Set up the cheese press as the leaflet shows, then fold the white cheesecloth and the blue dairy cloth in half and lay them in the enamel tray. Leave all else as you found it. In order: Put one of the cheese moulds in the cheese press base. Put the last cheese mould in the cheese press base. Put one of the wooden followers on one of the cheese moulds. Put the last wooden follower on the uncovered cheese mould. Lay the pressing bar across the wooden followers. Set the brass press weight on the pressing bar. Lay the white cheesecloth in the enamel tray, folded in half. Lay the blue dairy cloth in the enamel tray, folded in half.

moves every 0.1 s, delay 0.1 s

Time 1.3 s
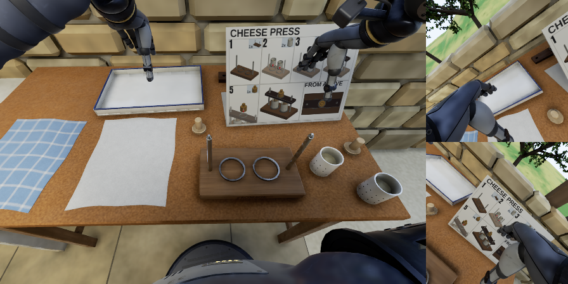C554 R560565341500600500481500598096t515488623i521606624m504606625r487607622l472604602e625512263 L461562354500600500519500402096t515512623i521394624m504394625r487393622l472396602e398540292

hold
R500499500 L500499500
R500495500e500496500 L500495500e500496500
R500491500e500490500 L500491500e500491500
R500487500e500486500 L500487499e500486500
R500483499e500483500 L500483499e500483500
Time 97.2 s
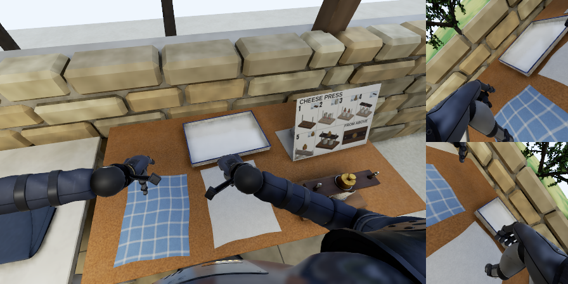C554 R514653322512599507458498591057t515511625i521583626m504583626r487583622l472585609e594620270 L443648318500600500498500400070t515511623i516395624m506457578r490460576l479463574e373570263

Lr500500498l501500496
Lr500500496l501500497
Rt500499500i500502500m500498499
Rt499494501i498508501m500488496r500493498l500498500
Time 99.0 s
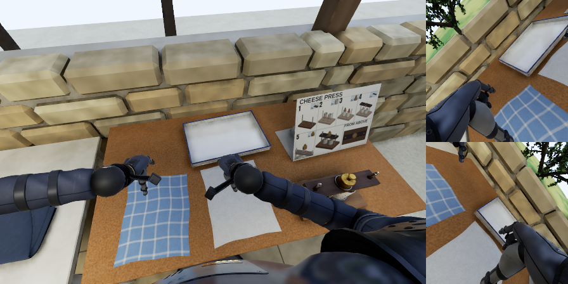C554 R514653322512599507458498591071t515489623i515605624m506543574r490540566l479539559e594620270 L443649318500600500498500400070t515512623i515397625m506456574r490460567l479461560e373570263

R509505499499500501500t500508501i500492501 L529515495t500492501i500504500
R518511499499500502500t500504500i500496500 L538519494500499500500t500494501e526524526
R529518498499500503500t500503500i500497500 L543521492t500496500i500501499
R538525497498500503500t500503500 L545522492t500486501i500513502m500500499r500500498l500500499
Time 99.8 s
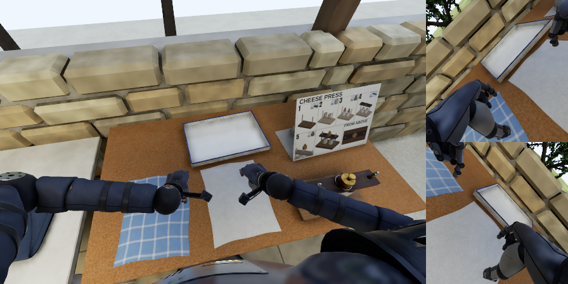C554 R537669320504600502458500591050t515502625i515590626m506543574r490540566l479539559e614607260 L477666312500600499500499400049t515497625i515409626m506457575r490460566l479461560e397591280

R533526497498500503500t500498499i500503500m501500500r499500500l501500500 L543522492e543526507
R523524498498500502500m500500501r500500501l500500501 L541521492e542523504
R512519499 L533521494500500500500
R504514499 L523521496
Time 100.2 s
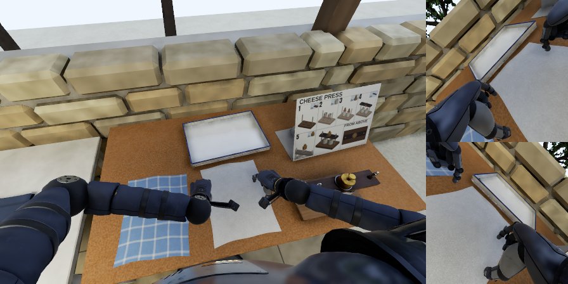C554 R549679319500600499458501591046t515505625i515589626m506543574r490540565l479539559e621599257 L494675309500600499501499400051t515498625i515408625m506456575r490460566l479461560e416602284

R500507499 L512517497
R499502500 L504512498
L501507499
R500500500
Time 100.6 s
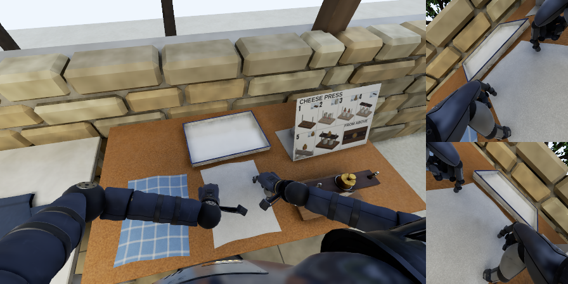C554 R550683319500600499458501591052t515501624i515592625m506543574r490540566l478539560e621600256 L501683307500600499501499400051t515498625i515408625m506456575r490460566l479461560e424608282

hold
hold
L499500500
hold
hold
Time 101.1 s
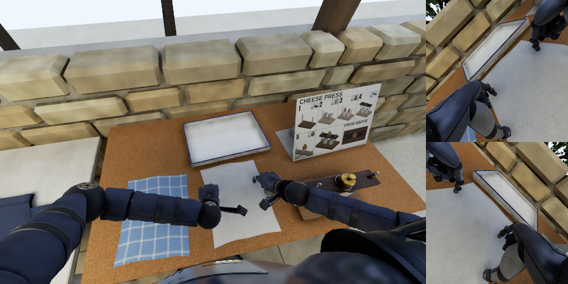C554 R550683319500600499458501591052t515501624i515592625m506543574r490540566l478539560e621600256 L501683307500600499501499400051t515498625i515408625m506456575r490460566l479461560e424608282

hold
Re502496505
Re504491513
Re504489517
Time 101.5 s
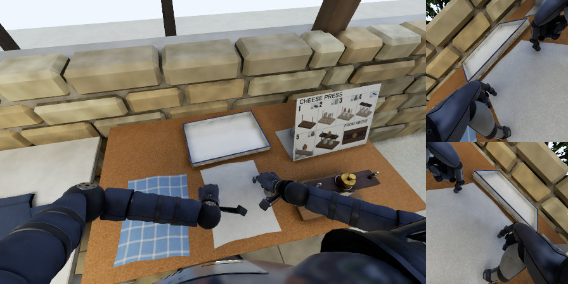C554 R550683318500600499458501591052t515501624i515592625m506543574r490540566l478539560e621599257 L500683307500600499501499400051t515498625i515408625m506456575r490460566l479461560e423608282

Re504488518
Re503489518
Re502489517
Re501489516
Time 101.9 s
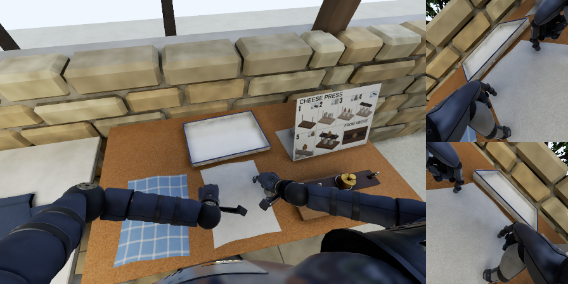C554 R550683319500600499458501591052t515501624i515592625m506543574r490540566l478539560e623594264 L501683307500600499501499400051t515498625i515408625m506456575r490460566l479461560e424608282

Re501491514
L500500500
hold
hold
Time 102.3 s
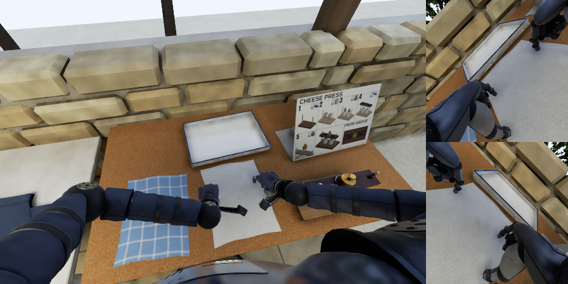C554 R550683319500600499458501591052t515501624i515592625m506543574r490540566l478539560e623591270 L501683307500600499501499400051t515498625i515408625m506456575r490460566l479461560e424608282

R502502500500499500500 L503502500500499500500
R504505501 L505505500500498500500
R503506501 L504506499
R501506500 L502506499500499500500
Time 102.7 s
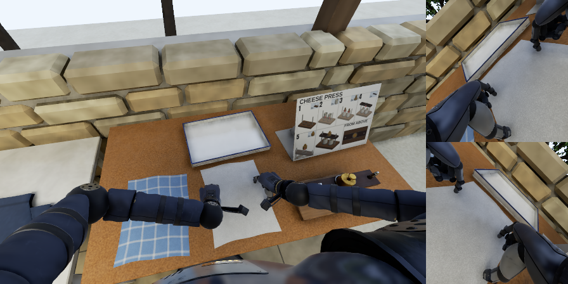C554 R551684319500600499457501590052t515501624i515592625m506543574r490540566l478539560e623591270 L502684307500600499502499400051t515498625i515408625m506456575r490460566l479461560e425609281

R500505500 L501505500
R499504500 L500504500
hold
hold
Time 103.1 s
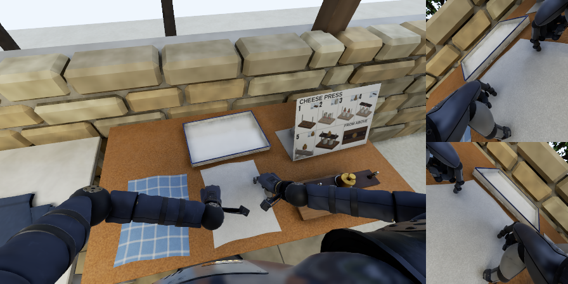C554 R551686319500600500457501590052t515501624i514592625m506543574r490540566l478539560e623592270 L502686307500600500503500400051t515498625i515408625m506456575r490460566l479461560e426610281

R500502500i501500500 Lt500501500
hold
Rt500506500i501496500 Lt500497500i500505500
R500503500i501495500 L499503500t500496500e501498502
R501504500t500507500i501494500 L498504500i500506500
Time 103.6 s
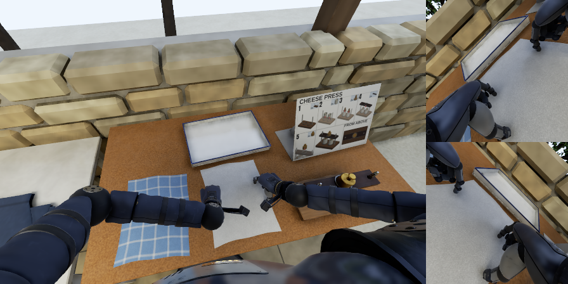C554 R551686319500600500457500590051t515502624i514592625m506543574r490540566l478539560e623592270 L502686307500600500503500400051t515498625i515408625m506456575r490460566l479461560e426610281

R501504500500499500500i500493500 Lt500495500i500507500
Rt500503501
R501504501i501493501 L498504500t500494500i500502500
R502504501i501493501 L497504500
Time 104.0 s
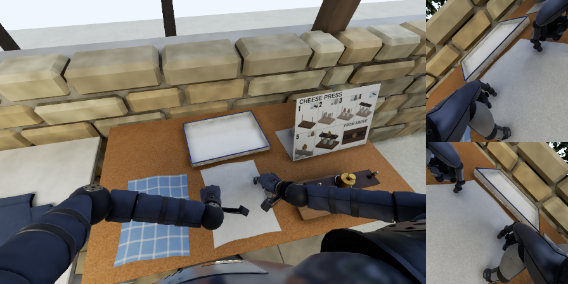C554 R552686319500600500457500590049t515502624i514589625m506543574r490540566l478539560e623592270 L502686308501600500503500400050t515498624i515410625m506456575r490460566l479461560e426610282

Rt499501500i500493500 Lt500498501i500504501
Rt499501500i500495500 Lt499489501i500513501m500500498r500499499l500500499
R502504500i500495500 Lt500480500i501522500m500500497r500500497l501500497
Ri500494500 L497504500t500473498i501528498m500500497
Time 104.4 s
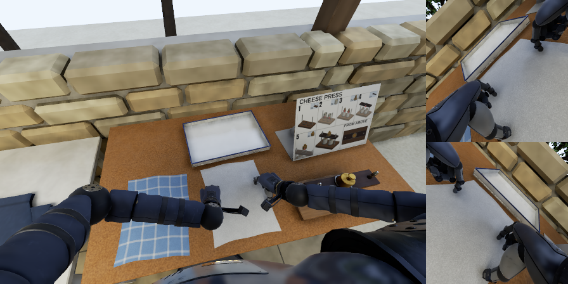C554 R552686320500600500457500590049t516501624i515586625m506543574r490540566l478539560e623592270 L502686308501600500503500400050t516498625i515410625m506456574r490460566l479461560e426610282

R503504500 L497505499m500500497r500500497l501499497
Lt501477496i502523495m500500497r500500497l501500497
Ri500494500 L497505497499500501500t501481495i502523494m500500497r500500497l501500498
L497504497t500485496i502521494m500500497r500500497l500500498
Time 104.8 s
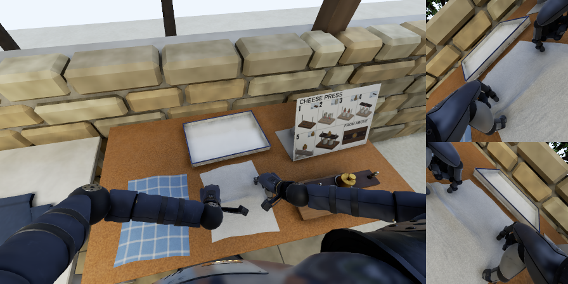C554 R552686319500600500456500590049t516501624i515585625m506543574r490540566l478539560e623592270 L502686308501600500503500400015t517473623i516429625m506456570r490460562l479461556e426609281

R503501500 L498500498t500490497i501514496m500500497r500500497l500500498
R504498500 L499496500t500492499m500500497l500500498
R503498500i500495500 L499496500t500492498i501509498m500500497r500499498l500499498
Ri500495500 Lt500490497i502511497m500500497
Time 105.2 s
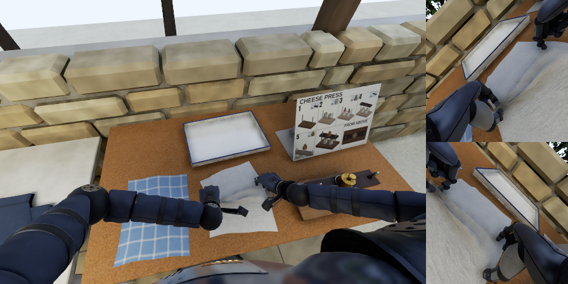C554 R552685319500600499457501590045t515502624i515580625m506543574r490540566l478539560e623591269 L501685307500600499503499400000t517461621i517445621m506456566r490460559l479461553e425609281

Ri500495500 Lt500489496i502512496m500499498l500499499
R500499500i500495500 Lt500487496i502513495r499499499l500499499
Ri500495500 Li502514495m500499499
Ri500496500 L500500500t501486495i503515494r500499499l500499499
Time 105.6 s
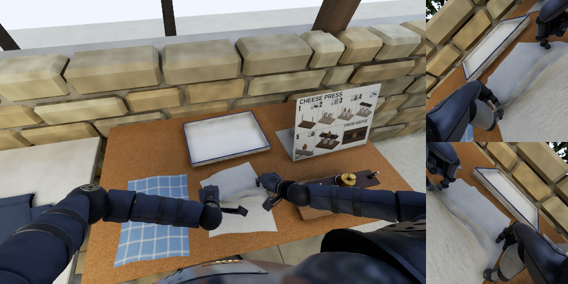C554 R553685319500600499457501590042t515502624i515575625m506543574r490540566l478539560e624591269 L501685307500600499503499400000t517461621i517446623m506456563r490459557l479459552e425609281

Ri500496500 Lt501485495i503516494r500499499
Ri500496500 L499500500t501484494i503516493
R500500500i500496500 Lr500499499
Ri500496500 Lt499483493i500517492
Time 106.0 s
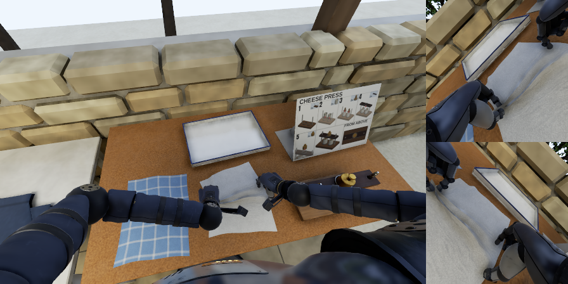C554 R553685319500600499457501590039t515502624i515570625m506543574r490540566l478539560e623591269 L501685307500600499503499400000t518461623i520446624m506455562r490458556l478458551e425609281

R500498500i500496500 L500499500i497516493
R500496500i500495500 L500496500
R500492500i500495500 L500493500i500517492
R500489500i500495500 L499490499t501482493i500518492
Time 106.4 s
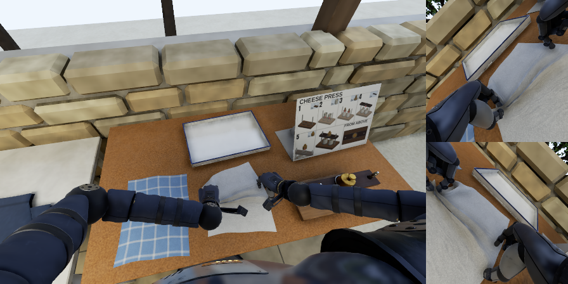C554 R553684319500600500457501590037t515502624i515565625m506543574r490540566l478539560e624590269 L501684307500600499503499400000t516461623i520447624m506455562r490457556l478458551e424609281

R500486500i500495500 L499486499i498517492
R500485500i500495500 L500484500e498493506
R500486500i500495500 L500486501t504482493i502518491
R500489500i501495500 L500489500
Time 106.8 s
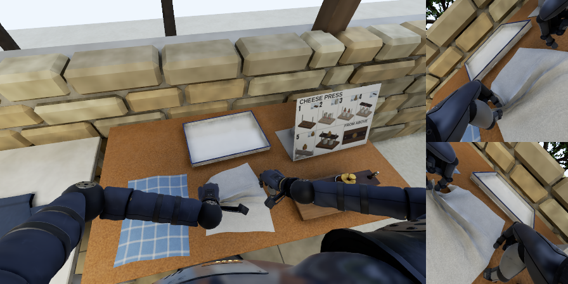C554 R553678319500600500457500590034t515502624i516559626m506543574r490540566l478539560e626586270 L501678307500600499503499400000t513461622i518447624m506455562r490457556l478458551e423607283

R500493500i501495500 L500493500
Ri501495500 L500497500
Rt501508500i501495498
Rt501518499i502487494m500500497r500500498l500500498
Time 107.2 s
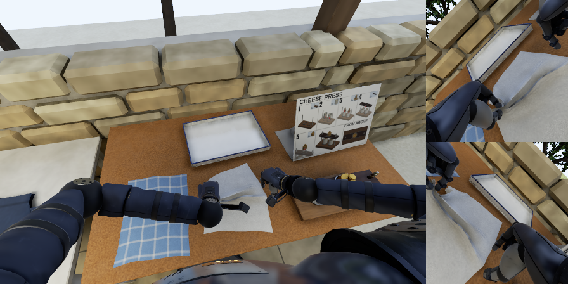C554 R553675319500600499457501590031t515502624i517554626m506543574r490540566l478539560e627584270 L501675307500600499503499400000t512461622i517447624m506455562r490457556l478458551e423606284

Rt500507500i500499500m501500500r500500501l501500500
Rt499508500m500500501r500500501
Rt499506500r500500501l500500501
Rt500508500
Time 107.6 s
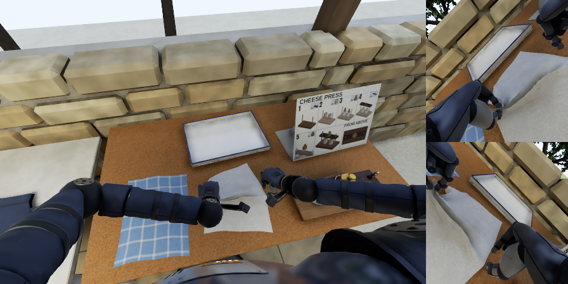C554 R553675319500600499457501590017t515514624i517549625m507543574r490540566l479539559e627584270 L501675307500600499503499400000t512461622i517447624m506455562r490457556l478458551e423606284

Rt500508500
Rt500508500
Rt500507500
Rt500506500
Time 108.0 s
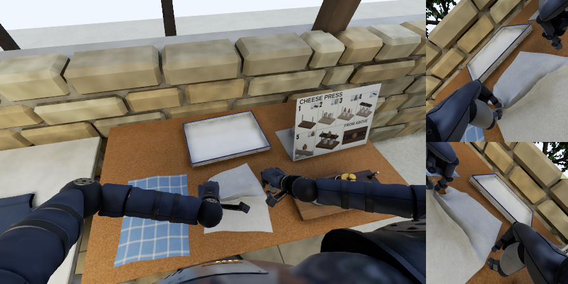C554 R553675319500600499457501590007t515525624i517550625m506543574r490540566l478539560e627584270 L501675307500600499503499400000t512461622i517447624m506455562r490457556l478458551e423606284

Rt500506500
Rt500506500
R499500500t500499500i498514500
R498501499t500488500i498523500 L499502500
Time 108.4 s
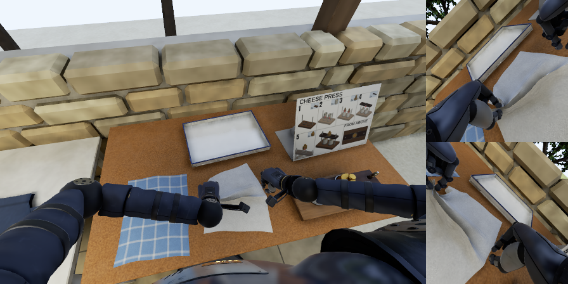C554 R553675319500600499457501590000t515532624i517550625m506543574r490540566l478539560e627584270 L501675307500600499503499400000t512461622i517447624m506455562r490457556l478458551e423606284

R498503498t500479500i498529500 L499504500
R498504498t500475500i499528500 L500505500
R498504499t500480500i500521500 L500504500
R498503498 L500504500
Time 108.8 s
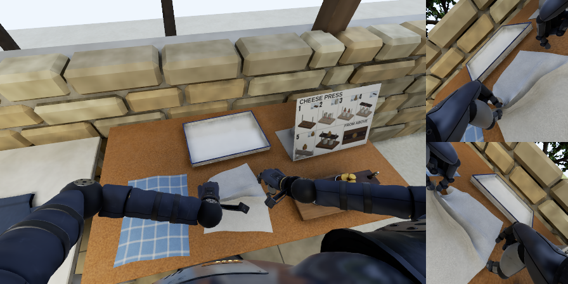C554 R552676319500600500457500590034t515513625i515581626m506544575r490540566l478539560e626586270 L501677307500600499503499400000t512461622i517447624m506455562r490457556l478458551e423606283

R498503498 L500504500
R498504498 L500504499
R498504499 L500504499
R497503499 L500502500
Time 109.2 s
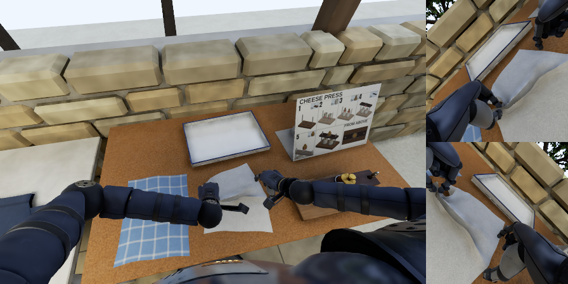C554 R551678318500600500457501590052t515501625i515592626m506544575r490540566l478539560e625587269 L501678307500600499503499400000t512461622i517447624m506455562r490457556l478458551e423607282

R497503498e498502503
R498504498
R498504499
R498503498
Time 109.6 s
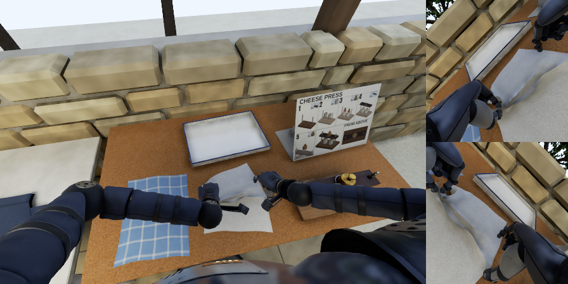C554 R550679317500600499457501590052t515501625i515592626m506544575r490540566l478539560e625588270 L501679307500600499503499400000t512461622i517447624m506455562r490457556l478458551e423607282

R498503498
R498503499
R498503499
R498504498
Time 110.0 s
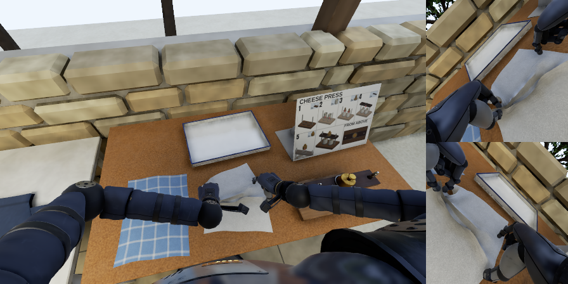C554 R549681317500600500457500590052t515501625i515592626m506544575r490540566l478539560e624590270 L501679307500600499503499400000t512461622i517447624m506455562r490457556l478458551e423607282

R498503498
hold
hold
hold
R500505500
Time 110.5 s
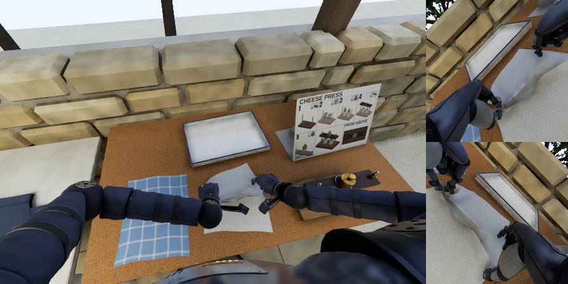C554 R549682316500600499457501590052t515501625i515592626m506544575r490540566l478539560e623591270 L501679307500600499503499400000t512461622i517447624m506455562r490457556l478458551e423607282

R500509500
R500509500
R500507500
R499505500
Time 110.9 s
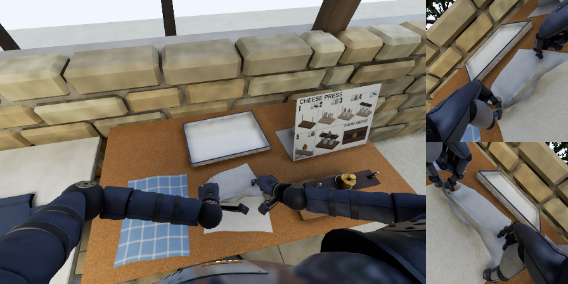C554 R549685316500600499457501590052t515501625i515592626m506544575r490540566l478539560e622593269 L501679307500600499503499400000t512461622i517447624m506455562r490457556l478458551e423607282

R500504500t500502500i500499500
Rt501512501i501490501m500500498r500500498l501500498
R500504500t501522500i501481500m500500497r500500497
Rt502524500i502479500m500500497r500500497l501500497
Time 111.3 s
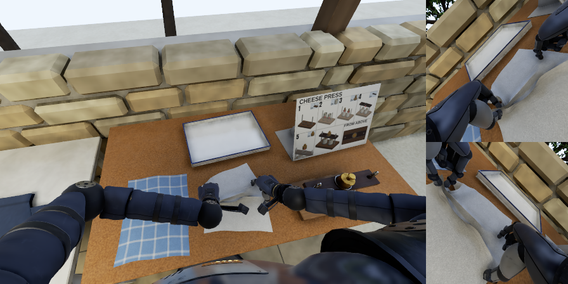C554 R549686317500600500457500590052t514501624i514592626m506544574r490540566l479539559e622593270 L501679307500600499503499400000t512461622i517447624m506455562r490457556l478458551e423607283

Rt502520499m500500497r500500497
Rt501513499i501489499m500500497r500500497l501500497
Rt501513498i501489498m500500497r500500497
Rt502520496i502479496m500500497r500500497l500500498
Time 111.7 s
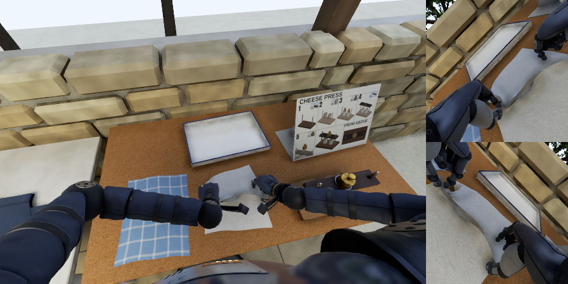C554 R548685317500600500457500590031t515516625i515580626m506544570r490540562l479539556e622593270 L501679307500600499503499400000t512461622i517447624m506455562r490457556l478458551e423607283

Rt502524495i502478495m500500497r500500497l500500498
R501504500t502525494i502481495m500500497l500501498
Rt502524494i501489497m500500497r500501498
Rt501514496i500492498m500501497l500501499
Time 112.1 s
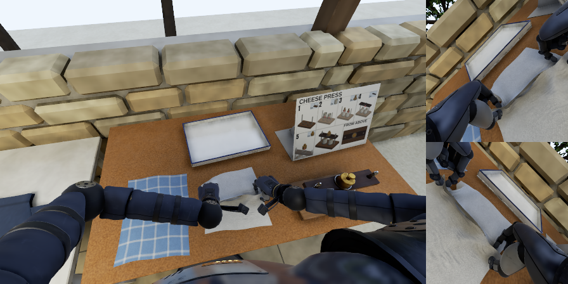C554 R549686316501600499457501590003t516533622i517557621m506544566r491540558l479539553e622593270 L501679307500600499503499400000t512461622i517447624m506455562r490457556l478458551e423607283

Rt501511497i501493498l500501499
Rt501512497i501492498r499501499
Rt501513496i501491497l500501499
Rt501513496i501489497r500501499
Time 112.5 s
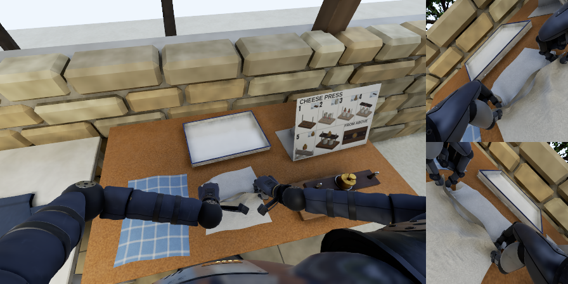C554 R549686316500600499457501590000t516538621i517555622m506545563r490541557l479541552e622593269 L501679307500600499503499400000t512461622i517447624m506455562r490457556l478458551e423607283

Rt502514496i502488496r500502499
Ri502487495
Rt502516495
Rt502516494i503486494
Rt502517494
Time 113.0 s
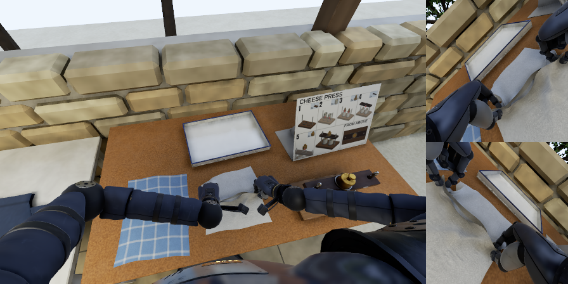C554 R548686316500600500457500590000t516539622i517555623m506545563r490543556l478542551e622593270 L501679307500600499503499400000t512461622i517447624m506455562r490457556l478458551e423607283

R501500501
R501497501i501485494
R500497501
Rt501517493
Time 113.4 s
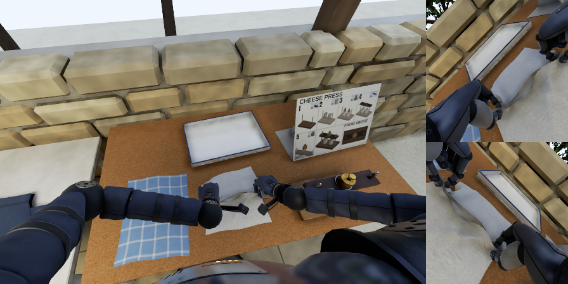C554 R549685316500600499457501590000t516540623i517555623m506545563r490543556l478542551e622593269 L501679307500600499503499400000t512461622i517447624m506455562r490457556l478458551e423607282

Ri503484493
Rt502518493
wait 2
Ri503483493
hold
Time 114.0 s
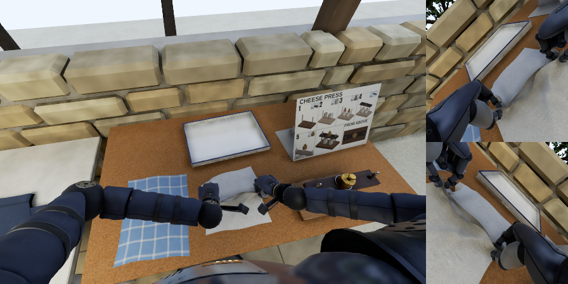C554 R549685316500600499457501590000t515540623i516555624m506545563r490543556l478542551e622593269 L501679307500600499503499400000t512461622i517447624m506455562r490457556l478458551e423607282

hold
Rt502519492
R500498500
R500496500
R500493500
R500490500i503483492
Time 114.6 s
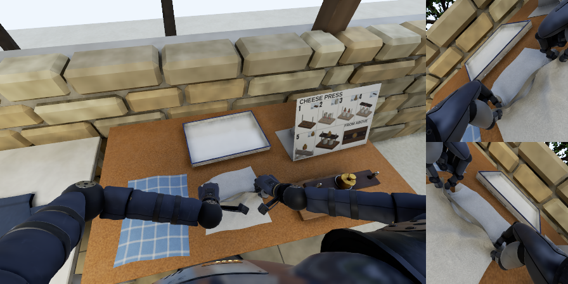C554 R549684316500600500457501590000t515540623i516555624m506545563r490543556l478542551e623592269 L501679307500600499503499400000t512461622i517447624m506455562r490457556l478458551e423607282

R500486500 L500498500
R500484500 L500495500
R500486500 L500492500
R501488500 L500491500e499494504
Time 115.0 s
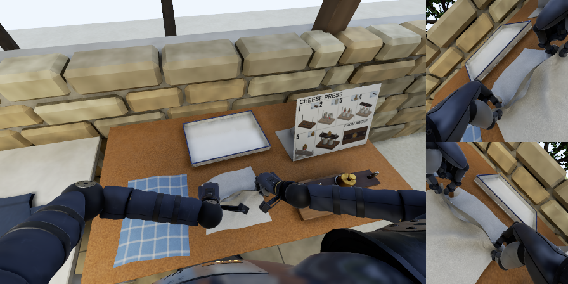C554 R549678316500600500457500590000t515540623i516555624m506545563r490543556l478542551e624589270 L501678307500600499503499400000t512461622i517447624m506455562r490457556l478458551e423607283

R500492500 L500493500
hold
L500499500
hold
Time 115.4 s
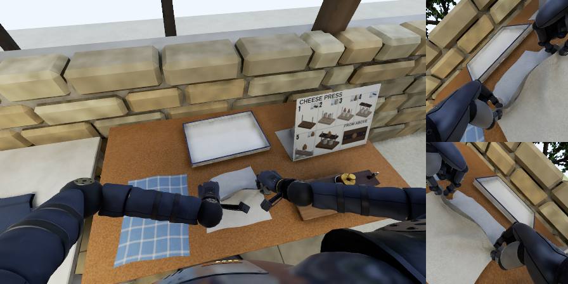C554 R549675316500600500457501590000t515540623i517555624m506545563r490543556l478542551e625587270 L501675307500600499503499400000t512461622i517447624m506455562r490457556l478458551e423606284

hold
R501494500500501500500 L499494499
R501488500 L498489499500501500500
R501486500500501500500 L498487500500502500500
R501486500500502500500 L499486500500502500500
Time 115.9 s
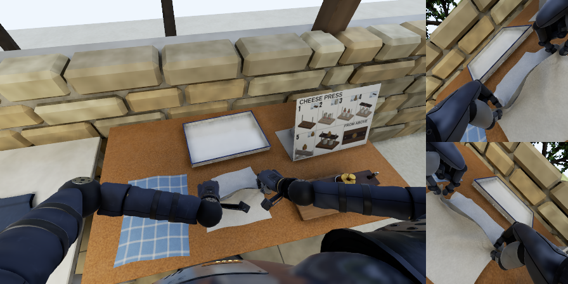C554 R549673316500600499457501590000t515540623i517555624m506545563r490543556l478542551e626585270 L500673307500600499503499400000t512461622i517447624m506455562r490457556l478458551e422605284

R501486501500502500500 L499485499
R502486501 L499486500500501500500
R502488500500501500500 L499489500500502500500e497493506
R501491499 L499491499
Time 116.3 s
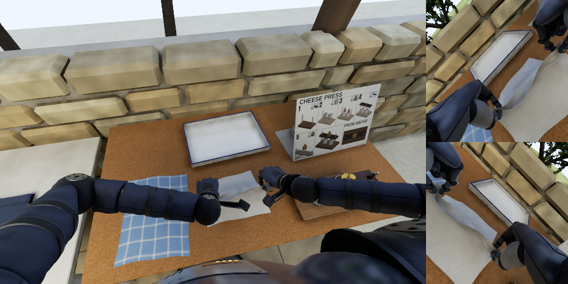C554 R549667317500600500460500591000t515540623i517555624m506545563r490543556l478542551e628582270 L500667307500600499500499400000t512461622i517447624m506455562r490457556l478458551e420603285

R500495500500501500500 L499495500
L499498500
hold
hold
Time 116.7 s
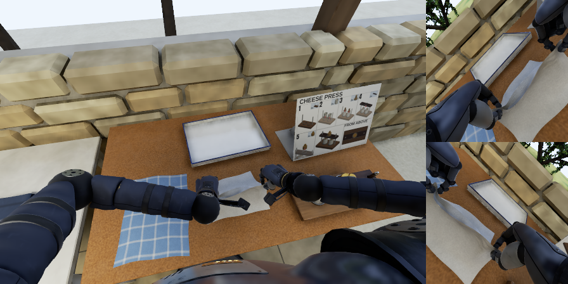C554 R550664317500600500461500592000t515540623i517555624m506545563r490543556l478542551e628580270 L499664307500600499499499400000t512461622i517447624m506455562r490457556l478458551e419601287

hold
R499491506 L499492506
R497482513500499500500 L498482513
R495474522 L495474521501500500500
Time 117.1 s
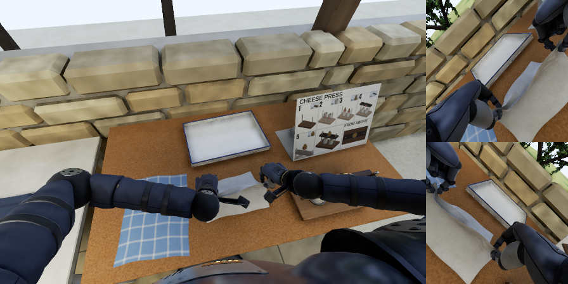C554 R549661319500600500461500592000t515540623i517555624m506545563r490543556l478542551e628580270 L499661309500600499499499400000t512461622i517447624m506455562r490457556l478458551e419600287

R493471529501499500500 L493470528501499500500e493479511
R492470536503499501500 L492470535503499501500e494477512
R491471542506499501500e494499516 L491472540506499501500e495478511
R490474545508499502500e491503518 L491474542508499501500e495480509
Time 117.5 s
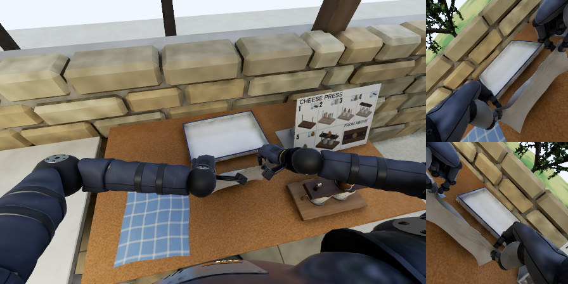C554 R546648333499600503459497591000t515540623i517555624m506545563r490543556l478542551e628578275 L496649322499600503500503400000t512461622i517447624m506455562r490457556l478458551e416592291

R489477547508499502500 L490476544508499502500e496481508
R489481548508499502500 L489480546508499502500e498484506
R489485549508499502500 L489485548508499502500e499487505
R488491551508499502500 L489492549508499502500e502490505
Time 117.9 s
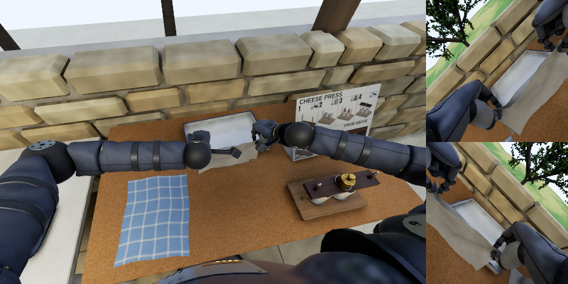C554 R541639354496599515458485589000t515540623i517555624m506545563r490543556l478542551e623580283 L491639342496599515501515401000t512461622i517447624m506455562r490457556l478458551e414584295

R488497552508499502500 L489496550508499501500e504493505
R488501552508499501500 L488500550508499501500e506496504
R488503551507500501500 L488502550508499501500e509498504
R488504551507500502500 L488504550507499502500e512500504
